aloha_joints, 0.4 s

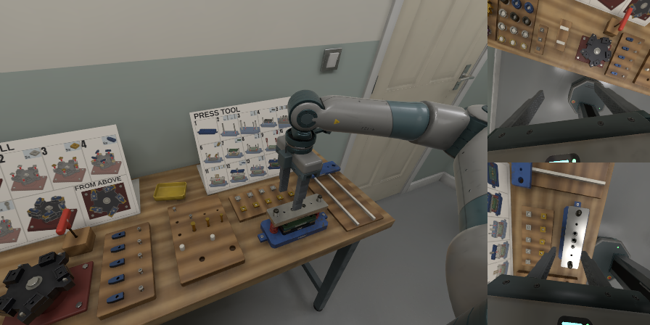R joints 90 63 -86 123 -88 93 -28, 491 -330 961, 0 0 -100, -100 3 0, 64. L joints 113 76 -81 128 -65 111 -99, 390 401 1126, 0 0 -100, 41 -91 0, 128. Torso joints 682. Base. Camera 133 -35 1421, 73 -31 -61, -39 -92 0
[1.966, 1.318, -1.410, 2.231, -1.138, 1.929, -1.719, 1.00, 1.573, 1.097, -1.500, 2.153, -1.538, 1.631, -0.486, 0.50, 0.682, 0.000, 0.000, 0.000]

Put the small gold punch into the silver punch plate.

[1.967, 1.319, -1.408, 2.232, -1.136, 1.930, -1.719, 1.00, 1.577, 0.836, -1.496, 2.035, -1.535, 1.645, -0.343, 0.15, 0.681, 0.000, 0.000, 0.000]
